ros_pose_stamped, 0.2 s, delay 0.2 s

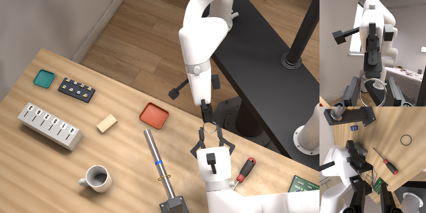R 440 144 287, 15 65 -75, -46 -62 -63, 25. L 460 200 255, -38 -89 26, -88 43 20, 45. Camera 759 537 1426, -16 -39 -91, -87 48 -5
right_pose: {position: {x: 0.4395, y: 0.1444, z: 0.2869}, orientation: {x: -0.901, y: 0.248, z: 0.016, w: 0.357}}
right_gripper: {position: 0.0245}
left_pose: {position: {x: 0.4602, y: 0.2002, z: 0.2554}, orientation: {x: 0.385, y: -0.469, z: 0.369, w: 0.704}}
left_gripper: {position: 0.0445}

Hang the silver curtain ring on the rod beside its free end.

right_pose: {position: {x: 0.4418, y: 0.1522, z: 0.2777}, orientation: {x: -0.900, y: 0.248, z: 0.015, w: 0.357}}
left_gripper: {position: 0.0352}
